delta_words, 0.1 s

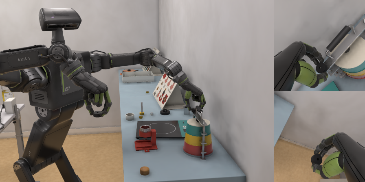R -138 313 922, 1 100 -1, 98 -1 -19, 21, tips 15 28 124, 24 63 126, 6 64 125, -11 43 56, -22 42 51. L 274 472 1400, 0 100 2, -97 -1 23, 27, tips 17 -27 124, 23 -67 125, 5 -70 125, -10 -40 63, -21 -39 57. Base. Camera 664, -1 26 97, 100 3 0

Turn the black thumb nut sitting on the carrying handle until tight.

R right 0 tipaway 0 close 15t503525492i497487496m500489496r501499500l500500500 L right 2 near 2 ccw 29 tipright 1 close 1t500499500i500501500m500500500r500500500l501500499 B500500500
